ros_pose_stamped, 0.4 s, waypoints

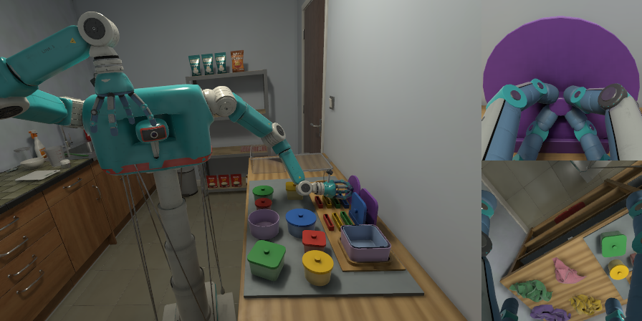R 355 0 1386, 0 0 -100, 0 100 0, 126, tips 0 -73 123, 72 0 123, 0 72 123, -72 0 123. L 76 822 931, 19 98 -10, 70 -7 71, 12, tips 0 12 122, 13 0 122, 0 -14 122, -13 0 122. Base. Camera 1001 215 1485, -93 11 -34, 15 99 -9
right_pose: {position: {x: 0.3549, y: -0.0002, z: 1.3858}, orientation: {x: 0.000, y: -1.000, z: 0.000, w: 0.001}}
right_gripper: {position: 0.1261}
right_thumb: {thumb_x: 0.0000, thumb_y: -0.0726, thumb_z: 0.1232}
right_index: {index_x: 0.0724, index_y: 0.0000, index_z: 0.1233}
right_middle: {middle_x: 0.0000, middle_y: 0.0724, middle_z: 0.1233}
right_ring: {ring_x: -0.0724, ring_y: 0.0000, ring_z: 0.1233}
left_pose: {position: {x: 0.0764, y: 0.8217, z: 0.9315}, orientation: {x: -0.346, y: -0.655, z: -0.644, w: 0.192}}
left_gripper: {position: 0.0123}
left_thumb: {thumb_x: 0.0000, thumb_y: 0.0116, thumb_z: 0.1216}
left_index: {index_x: 0.0129, index_y: 0.0000, index_z: 0.1218}
left_middle: {middle_x: 0.0000, middle_y: -0.0141, middle_z: 0.1222}
left_ring: {ring_x: -0.0130, ring_y: 0.0000, ring_z: 0.1218}
base: {forward: 0.0000, left: 0.0000, turn_left: 0.000}

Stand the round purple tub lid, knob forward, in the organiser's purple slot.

right_pose: {position: {x: 0.3554, y: -0.0003, z: 1.3857}, orientation: {x: 0.000, y: -1.000, z: 0.001, w: 0.001}}
right_thumb: {thumb_x: 0.0000, thumb_y: -0.0725, thumb_z: 0.1232}
left_pose: {position: {x: 0.0757, y: 0.8194, z: 0.9317}, orientation: {x: -0.346, y: -0.655, z: -0.643, w: 0.192}}
left_gripper: {position: 0.0002}
left_thumb: {thumb_x: 0.0000, thumb_y: 0.0046, thumb_z: 0.1186}
left_index: {index_x: 0.0019, index_y: 0.0000, index_z: 0.1168}
left_middle: {middle_x: 0.0000, middle_y: -0.0031, middle_z: 0.1172}
left_ring: {ring_x: -0.0020, ring_y: 0.0000, ring_z: 0.1169}
base: {forward: 0.0002, left: 0.0000, turn_left: 0.000}
